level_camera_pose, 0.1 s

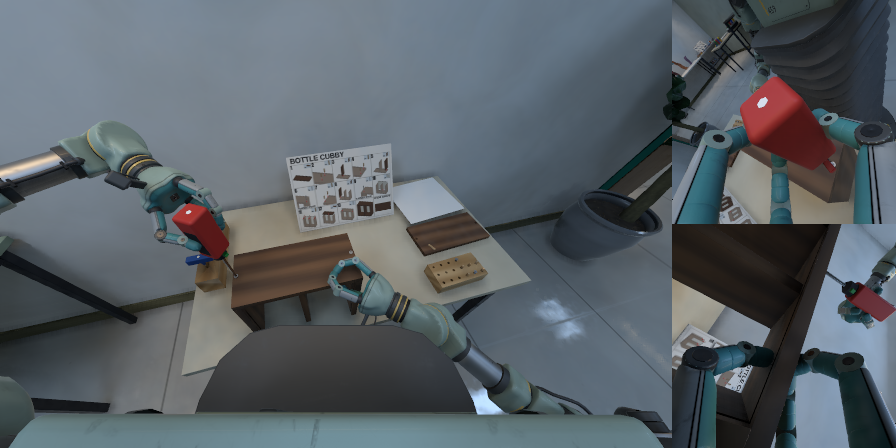R -10 484 266, -87 -1 50, 1 -100 0, 9, tips 0 -19 133, 5 7 131, -6 8 131. L -229 319 267, 77 41 -48, -55 7 -83, 33, tips 0 39 147, 10 -14 141, -11 -13 142. Base. Head 0 49. Camera 729, 0 75 66, 100 0 0
R498621317413499550501400500009t500500500i500500500m500500500 L443580317577541452445507417033t500500500i500500500m500500500 B500500500 E500500

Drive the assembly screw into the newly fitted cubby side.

R498621317413500550500400500012t499526475i489475484m521484474 L443582316575543449441507419017t500452474i494530489m506529488
